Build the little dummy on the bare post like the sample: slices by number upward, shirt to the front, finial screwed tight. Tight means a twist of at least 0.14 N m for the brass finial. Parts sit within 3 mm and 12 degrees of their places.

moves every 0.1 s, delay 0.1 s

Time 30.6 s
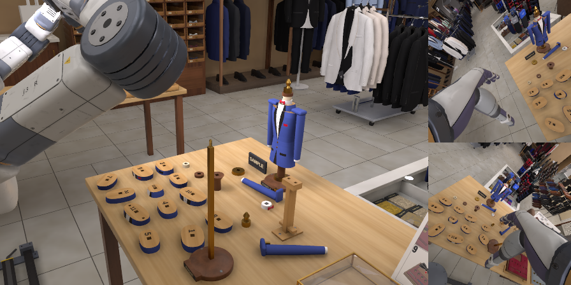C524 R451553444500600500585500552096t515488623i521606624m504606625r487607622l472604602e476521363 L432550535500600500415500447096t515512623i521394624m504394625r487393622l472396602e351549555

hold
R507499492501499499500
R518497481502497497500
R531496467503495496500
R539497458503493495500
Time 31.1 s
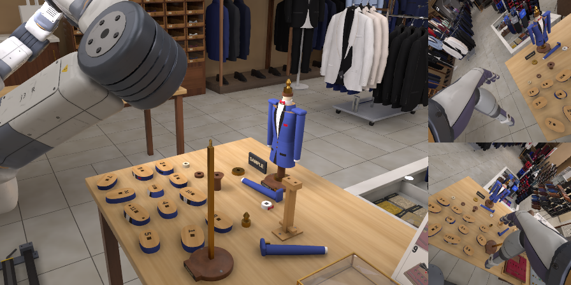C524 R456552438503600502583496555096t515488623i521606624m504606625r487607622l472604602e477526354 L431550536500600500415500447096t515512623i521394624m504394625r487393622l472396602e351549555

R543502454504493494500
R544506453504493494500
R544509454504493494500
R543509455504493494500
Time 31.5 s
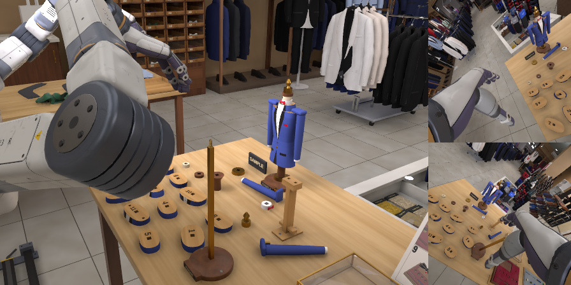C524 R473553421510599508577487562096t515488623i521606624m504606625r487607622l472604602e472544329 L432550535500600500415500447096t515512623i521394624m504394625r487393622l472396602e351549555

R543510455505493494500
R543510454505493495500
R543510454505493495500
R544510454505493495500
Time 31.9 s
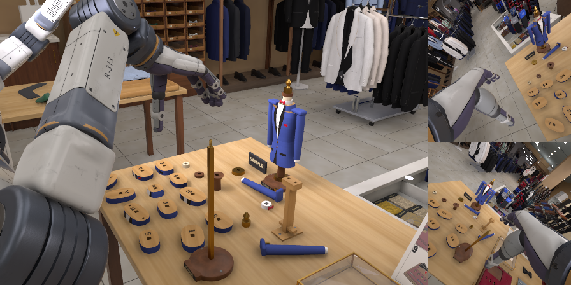C524 R490557404515598516570478568096t515488623i521606624m504606625r487607622l472604602e456559309 L432550535500600500415500447096t515512623i521394624m504394625r487393622l472396602e351549555

R543510455505493494500
R543510454505493494500e465519479 Le501500500
R538509459505494495500
R532507467504495496500
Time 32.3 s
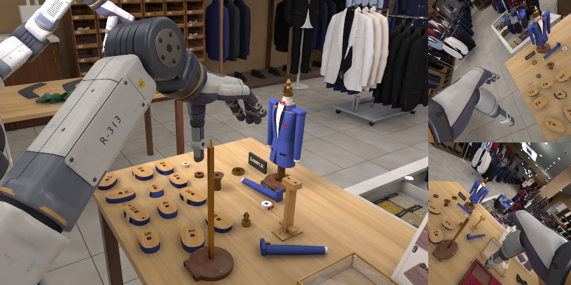C524 R506560387520595524561469573096t515488623i521606624m504606625r487607622l472604602e443566300 L432550535500600500415500447096t515512623i521394624m504394625r487393622l472396602e351549555

R521505479502497498500
hold
hold
hold
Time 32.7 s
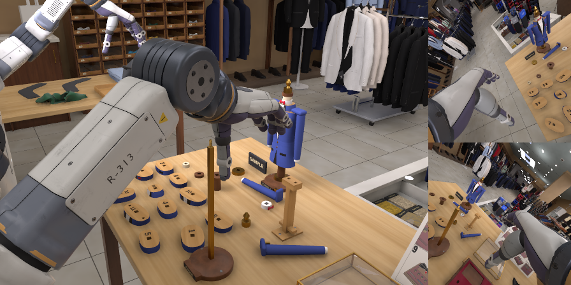C524 R512562382521594527559466574096t515488623i521606624m504606625r487607622l472604602e441567299 L432550535500600500415500447096t515512623i521394624m504394625r487393622l472396602e351549555

hold
hold
R500496500e500497500 L500496500e500496500
R500490500e500491500 L500490500e500489500
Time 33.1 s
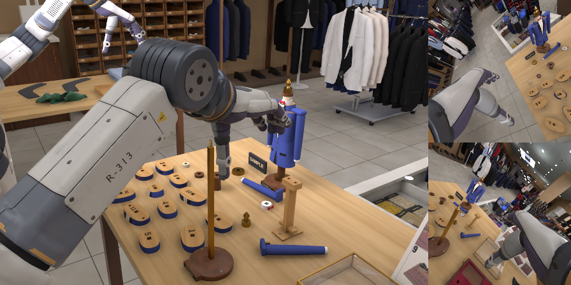C524 R512562382521594526559466573096t515488623i521606624m504606625r487607622l472604602e441567299 L432550535500600500415500447096t515512623i521394624m504394625r487393622l472396602e351549555

R500482500e499482500 L500482500e500482500
R500476500e499477500 L500476500e500476500
R500471500e501474500 L500471500e501473499
R500471500e502476501 L500471500e502474499
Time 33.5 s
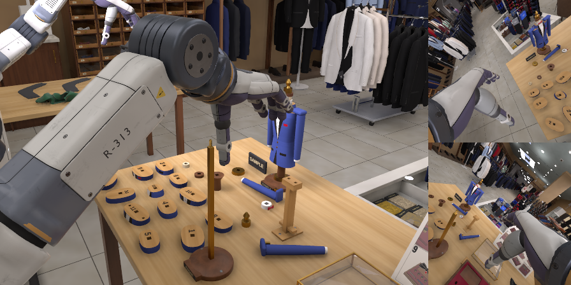C524 R512553382521594526559466573096t515488623i521606624m504606625r487607622l472604602e441559299 L432541535500600500415500447096t515512623i521394624m504394625r487393622l472396602e351540555

R500475500e501478500 L500475500e501477500
R500476500e500477500 L500477500e500477500
R500478500e499477499 L500479500e499477500
R500477500e499478500 L500477500e500477500
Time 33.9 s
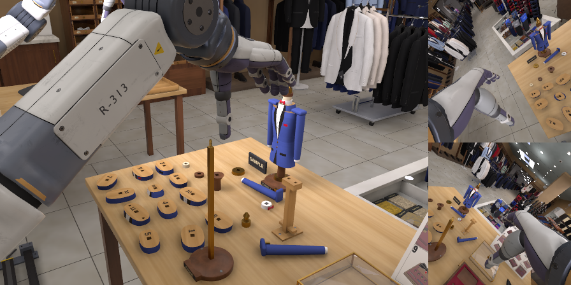C524 R512543382521594526559466573096t515488623i521606624m504606625r487607622l472604602e442550299 L432531535500600500415500447096t515512623i521394624m504394625r487393622l472396602e351531555

R500476500e500477500 L500476500e501477500
R500476500e500477500 L500476500e500477500
R500478500e499478500 L500478500e500477500
R500478500e499477500 L500478500e499477500
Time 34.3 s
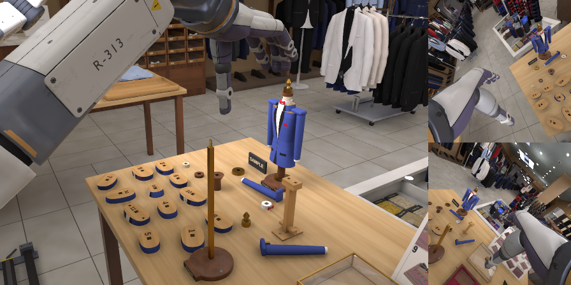C524 R512534382521594526559466574096t515488623i521606624m504606625r487607622l472604602e442541300 L432522535500600500415500447096t515512623i521394624m504394625r487393622l472396602e351522555

R500477500e499477500 L500477500e500477500
R500478500e499477500 L500477500e500477500
R500481500e498478499 L500481500e499479501
R500487500e496481498 L500487500e497483501
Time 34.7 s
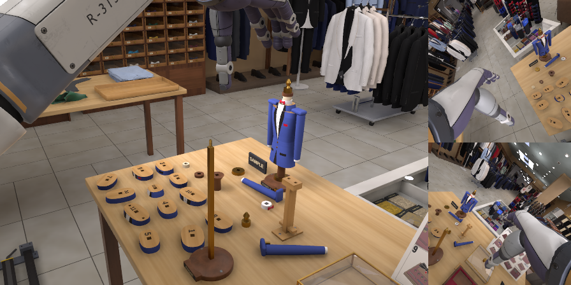C524 R512526382521594526559466574096t515488623i521606624m504606625r487607622l472604602e442532299 L432514535500600500415500447096t515512623i521394624m504394625r487393622l472396602e351513555

R500494500 L500494500
hold
hold
hold
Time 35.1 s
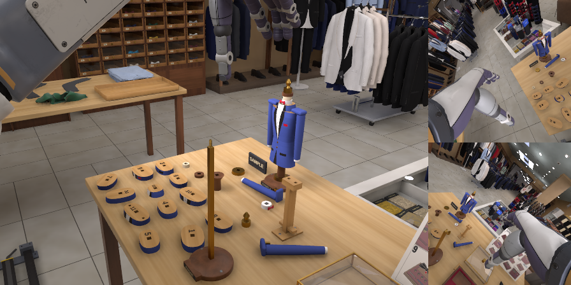C524 R512524382521594526559466574096t515488623i521606624m504606625r487607622l472604602e441530299 L432513535500600500415500447096t515512623i521394624m504394625r487393622l472396602e351511555

hold
R500499500
B500500496
B500500486
B500500471
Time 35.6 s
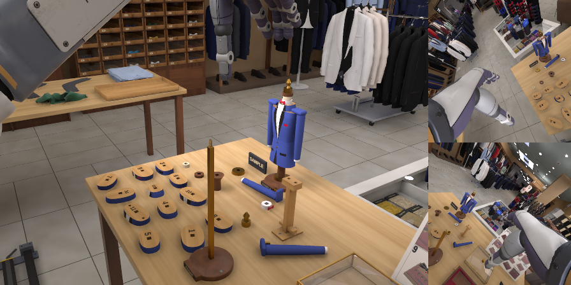C524 R511524381521594526559466573096t515488623i521606624m504606625r487607622l472604602e439530298 L432512535500600500415500448096t515512623i521394624m504394625r487393622l472396602e353511555

B500500456
B500500443
B500500434
B500500428
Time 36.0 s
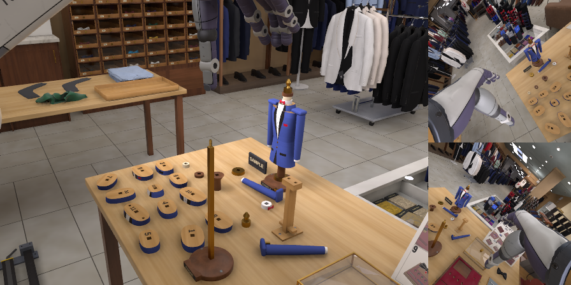C524 R506524361525594523569466564096t515488623i521606624m504606625r487607622l472604602e421530287 L448512524500600500408500460096t515512623i521394624m504394625r487393622l472396602e374511555

B500500424
B500500423
B500500427
B500500433
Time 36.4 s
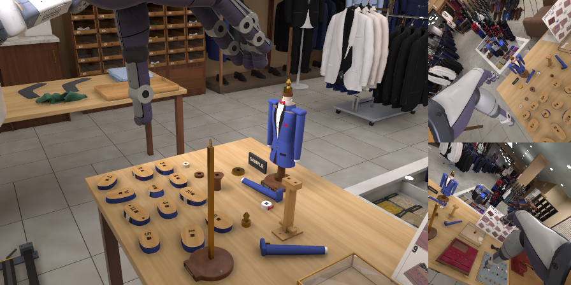C524 R490524330529594517581466548096t515488623i521606624m504606625r487607622l472604602e391530277 L470512502500600500402500481096t515512623i521394624m504394625r487393622l472396602e404511548

B500500441
B500500452
B500500467
B500500483
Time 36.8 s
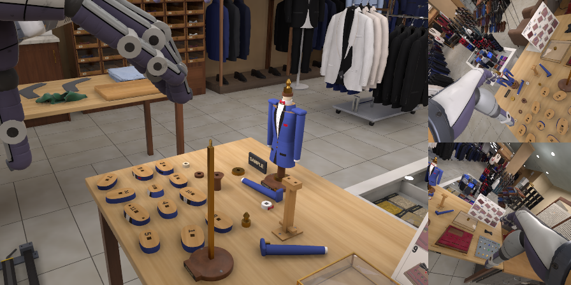C524 R475524310531594513588466534096t515488623i521606624m504606625r487607622l472604602e371530274 L482512483500600500400500497096t515512623i521394624m504394625r487393622l472396602e423511541

hold
hold
hold
hold
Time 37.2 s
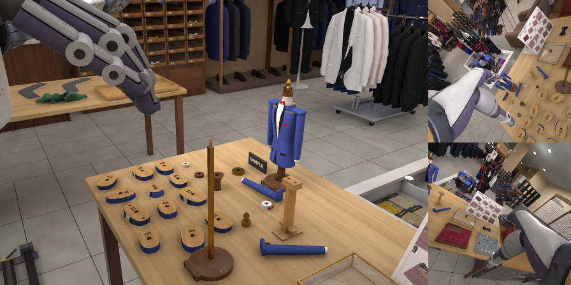C524 R473524309532594512588466533096t515488623i521606624m504606625r487607622l472604602e370530274 L483512482500600500400500498096t515512623i521394624m504394625r487393622l472396602e424511540

hold
hold
Li499500500m500507500r500502500
Li497500500m500533494r500520501l501508504
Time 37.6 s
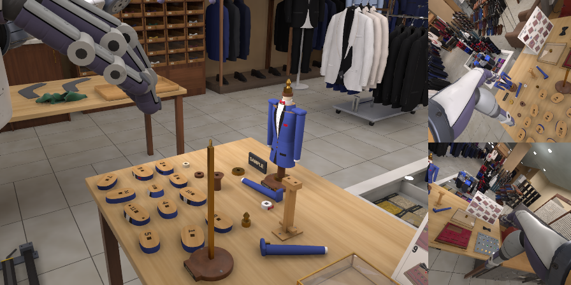C524 R473524308531594512588466533096t515488623i521606624m504606625r487607622l472604602e370530274 L483512481500600500400500498096t515512623i521394624m504394625r487393622l472396602e424511540

Li495500500m501555473r501551487l503537506
Li495500500m502550457r502562457l507561486
Lm502526461r502541448l506552460
Ll504525456
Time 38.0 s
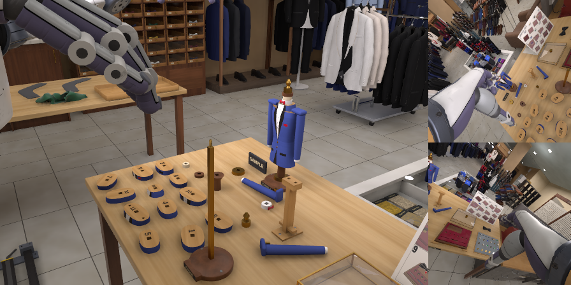C524 R473524309531594512588466533096t515488623i521606624m504606625r487607622l472604602e370530274 L483512482500600500400500498073t515512623i516395624m505453590r489456593l477449599e424511540

Lm500502493l501504474
Lm500501495
Lt500498501i500504501r500500497l500499495
L503510505499498500500t500488502i500517502
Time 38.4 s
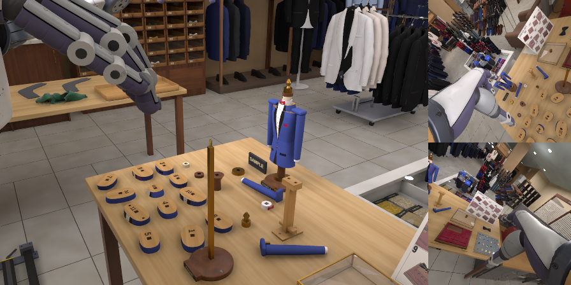C524 R473524309531594512588466533096t515488623i521606624m504606625r487607622l472604602e370530274 L483512482500600500400500498072t515512623i515395624m506457576r490460569l479462563e424511540

L508524511498494500500t500488501i500517501
L513540519496491500500t500487500i500513500
L515549523495489499500i500509500
L516554525494488499500t500497498
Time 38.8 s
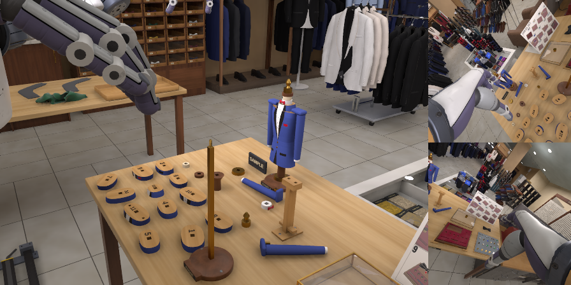C524 R473524308531594512588466533096t515488623i521606624m504606625r487607622l472604602e370530274 L487522486500600497400500490047t515497627i515414625m506457574r490460567l478461560e419518544

L515555524494487499500t500496498
L515556522494487499500t500499500i500503500
L515556521495487498500t500486500i501515498m500500498r500499498l501500498e479516509
L515556521495487498500t500494500i500500499m500499500r500500499l501500500
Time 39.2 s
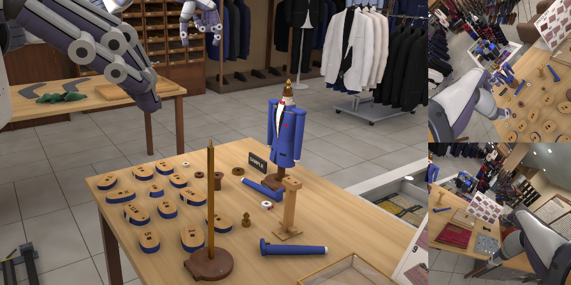C524 R473524309532594512588466533096t515488623i521606624m504606625r487607622l472604602e370530274 L493544495502599489404499474040t515494624i515420625m506457574r490460566l478461560e411527549

L514556522495487498500i500496500m500500501
L514557522495487498500m500500501r500500501
L514557522495487497500
L514557521495487497500
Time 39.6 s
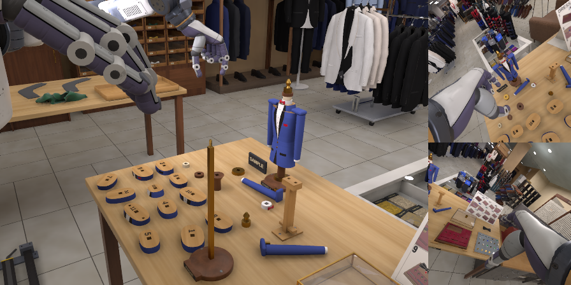C524 R473524309532594512588466533096t515488623i521606624m504606625r487607622l472604602e370530274 L498565503507598483409499458035t515488624i515419625m506456575r490460566l479461559e406532551

L514557521495487497500
L514557521495488496500
L514557521495487496500e501513498
L514556521496487496500
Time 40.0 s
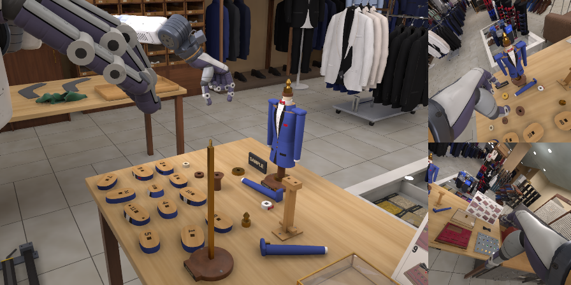C524 R473524308531594512588466533096t515488623i521606624m504606625r487607622l472604602e370530274 L503584510513597479416499445035t515488624i515419625m506456574r490460566l479461560e405537551

L514555520496487496500
L514556521496487496500
L514557520496487496500
L514557521496487496500
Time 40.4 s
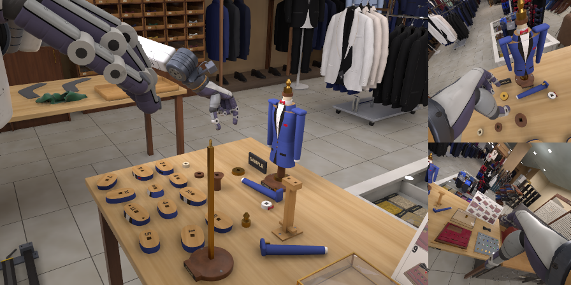C524 R473524309531594512588466533096t515488623i521606624m504606625r487607622l472604602e370530274 L510608519523594476428500430035t515488624i515419625m506456574r490460566l479461560e408545548

L514558521497487495500e513525487
L513555520497488495500e515526485
L512554519498489496500e514527483
L510545516498492497500e512525484
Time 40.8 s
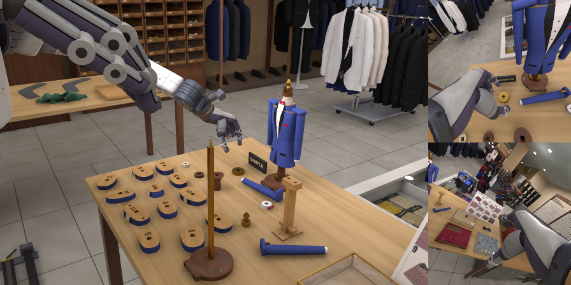C524 R473524309531594512588466533096t515488623i521606624m504606625r487607622l472604602e370530274 L515630526532592476440500420035t515488624i515419625m506456574r490460566l479461560e413555543

L508537513499495498500e510520486
L505522508
L502510503
hold
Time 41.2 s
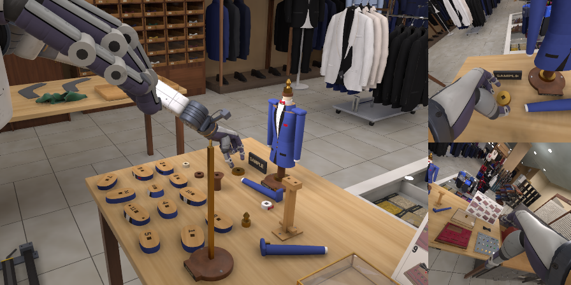C524 R473524309531594512588466533096t515488623i521606624m504606625r487607622l472604602e370530274 L518642531535591476445499416035t515488624i515419625m506456574r490460566l479461560e416560539

hold
hold
L501501500
L501503501500502500500
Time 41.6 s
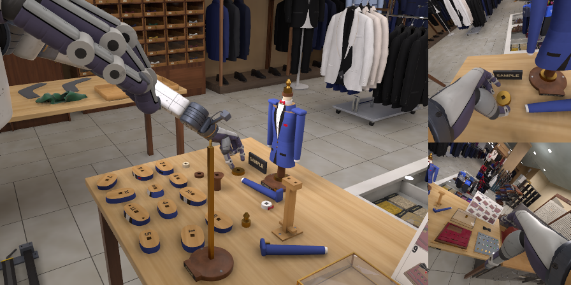C524 R473524309531594512588466533096t515488623i521606624m504606625r487607622l472604602e370530274 L518643531535591477445500416035t515488624i515419625m506456574r490460566l479461560e416561539

L502505501500504500500
L501506502500505500500
L501506501500505500500
L501506501500505500500
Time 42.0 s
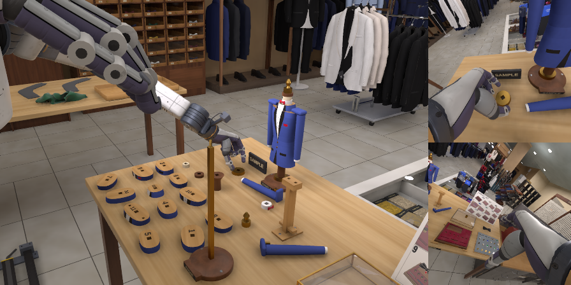C524 R473524309531594512588466533096t515488623i521606624m504606625r487607622l472604602e370530274 L518645531534591475440500420035t515488624i515419625m506456574r490460566l479461560e416561538

L501506500
L501505500
L500504500
L500503500
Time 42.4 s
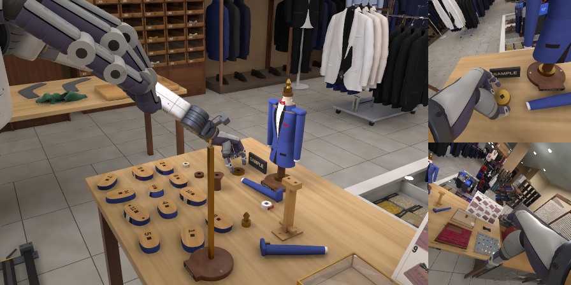C524 R473524309531594512588466533096t515488623i521606624m504606625r487607622l472604602e370530274 L519647531533591474438500421035t515488624i515419625m506456574r490460566l479461560e417562538

L500504500
L500504500500501500500
L500504500
L500504500
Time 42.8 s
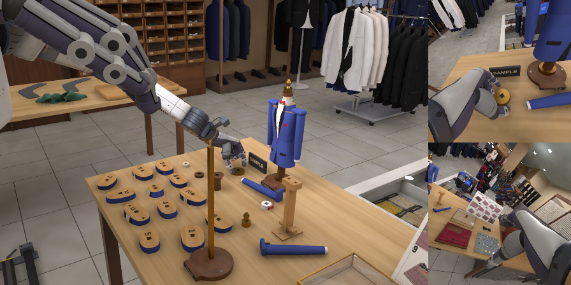C524 R473524309531594512588466533096t515488623i521606624m504606625r487607622l472604602e370530274 L519648531533591474438500422035t515488624i515419625m506456574r490460566l479461560e417563537

L500504500
L501503500
L501503500
L500504500
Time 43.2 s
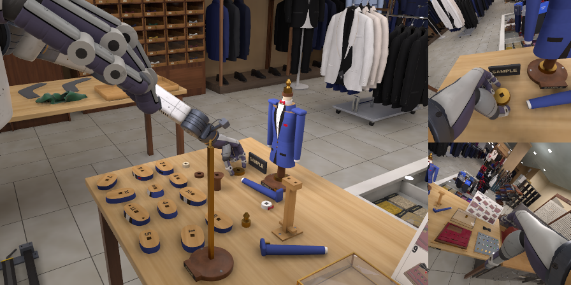C524 R473524309531594512588466533096t515488623i521606624m504606625r487607622l472604602e370530274 L519649531533591474438500422035t515488624i515419625m506456574r490460566l479461560e417564536

L500504500
L500504500500501500500
hold
L500500500500500500500
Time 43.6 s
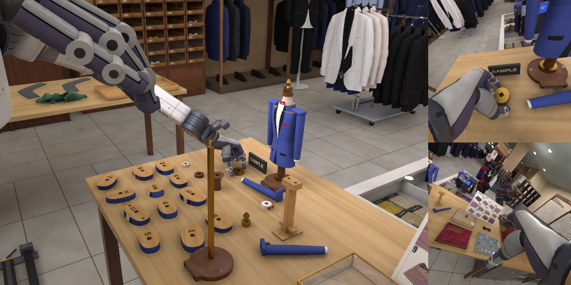C524 R473524308532594512588466533096t515488623i521606624m504606625r487607622l472604602e370530274 L519650531533591473437500422035t516488624i515419625m506456574r490460566l479461560e418564536

Lt499500500
Li500499500
hold
hold
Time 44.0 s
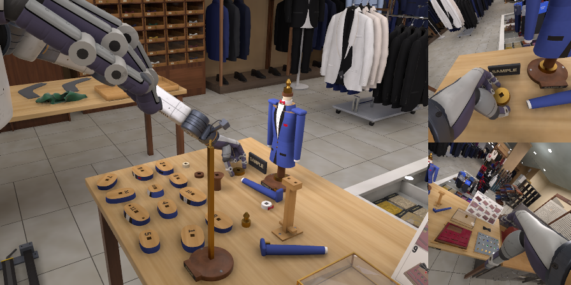C524 R473524309531594512588466533096t515488623i521606624m504606625r487607622l472604602e370530274 L519650531533591473437500422036t515488624i515419625m506456574r490460566l479461560e417564536

hold
L500501500t500495500i500505500
L500501500500501500500
Lt500495500i500505500
Lt500496500i500505500
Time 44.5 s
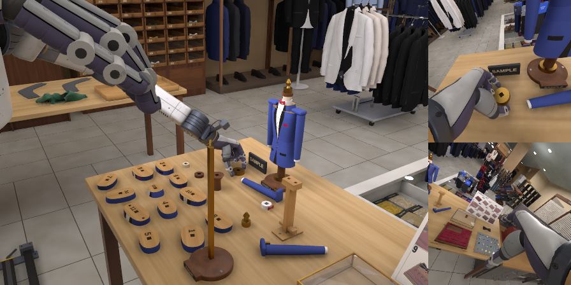C524 R473524308532594512588466533096t515488623i521606624m504606625r487607622l472604602e370530274 L519650531533591473437500423031t516485624i515422625m506456574r490460566l479461560e417564536

L500501501t499496500
Lt499496500i500505500
Lt499496500i499499500
Lt499496500
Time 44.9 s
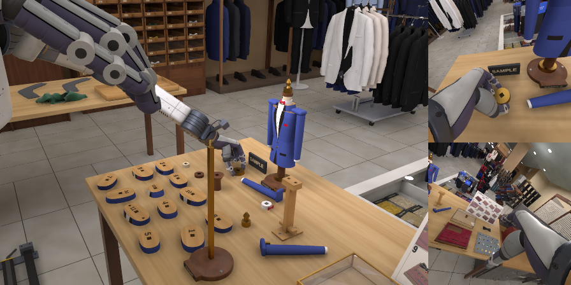C524 R473524308532594512588466533096t515488623i521606624m504606625r487607622l472604602e370530274 L519650531533591473437500423026t516481624i515425625m506457574r490460566l479461560e417564536

Lt499496500i500498500
Lt500496499i501506499
Lt500488498i501514498m500500497r500500497l500500498
Lt501480495i502521495
Lt501479495i502520495m500500497r500500497l501500497
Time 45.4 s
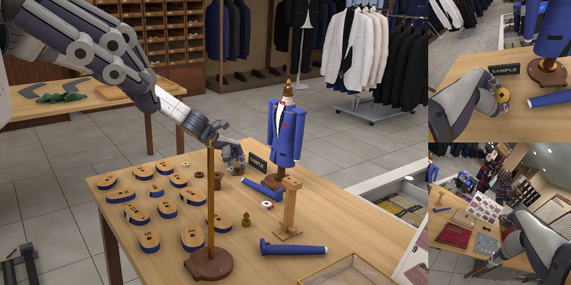C524 R473524308531594512588466533096t515488623i521606624m504606625r487607622l472604602e370530274 L519650531533591473437500423023t516480624i515428625m506456572r490460564l479460558e417564536

Lt501478495i503520495m500500497r500500497
Lm500500497r500500497l501500498
L500494498i502520495m500500497r500500497l500500498
L499481495m500500497r500500497l500500498
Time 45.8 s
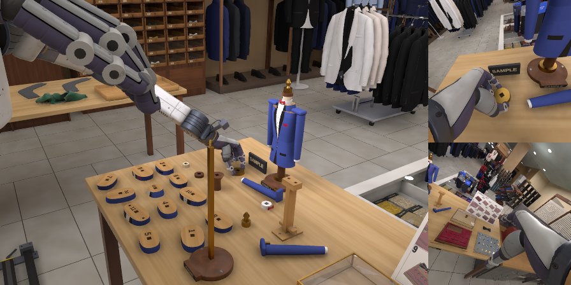C524 R473524308531594512588466533096t515488623i521606624m504606625r487607622l472604602e370530274 L518650531532591473437500423022t516479624i516428625m506456568r490460561l479460555e417564537

L498468486500502500500t501482496i502517496m500500497l500500498
L495462473500505500500t500489498i501511498m500500497r500499497l500499498
L493461460500507500500t500490498i501510498m500500497l500499498
L492462454500508500500t500487498i501513498m500499498l500499498
